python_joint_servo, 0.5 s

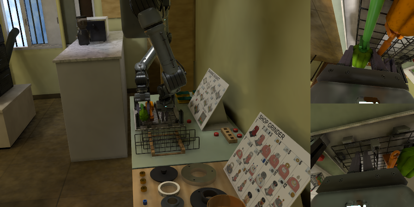R joints 21 2 -105 78 -30 -51 33, 63 132 38, -6 25 -97, -98 -22 1, 12. L joints 3 51 -120 104 36 -29 4, -71 166 60, 8 -38 -92, 98 22 -1, 51. Torso joints 617. Base. Camera 248 -1535 742, -13 93 -34, 99 13 -4
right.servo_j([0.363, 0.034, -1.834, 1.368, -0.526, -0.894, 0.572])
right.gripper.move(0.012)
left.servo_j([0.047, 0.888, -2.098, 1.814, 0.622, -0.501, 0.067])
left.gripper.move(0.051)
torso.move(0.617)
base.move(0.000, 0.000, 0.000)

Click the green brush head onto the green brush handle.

right.servo_j([0.360, 0.025, -1.848, 1.324, -0.509, -0.873, 0.559])
left.servo_j([0.044, 0.885, -2.093, 1.818, 0.625, -0.508, 0.060])
left.gripper.move(0.066)
torso.move(0.615)
